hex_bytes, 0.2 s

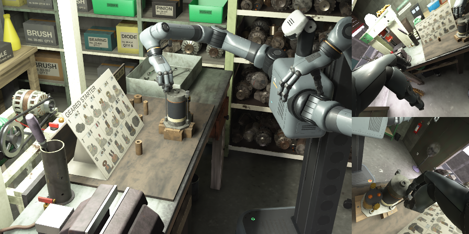R -48 822 1701, 2 100 -4, 42 -5 -90, 19, tips 17 29 124, 25 64 125, 6 65 124, -13 40 67. L 369 599 1197, 0 100 -1, 100 0 8, 96, tips 17 13 122, 29 -106 123, 6 -107 125, -18 -107 121. Base. Camera 1848, 0 49 87, 100 1 0

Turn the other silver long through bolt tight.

8007FF80E800800800E868008268007F37E18008007D77F6800800800800800800800800800000800800800800800800800800800800800800800800800
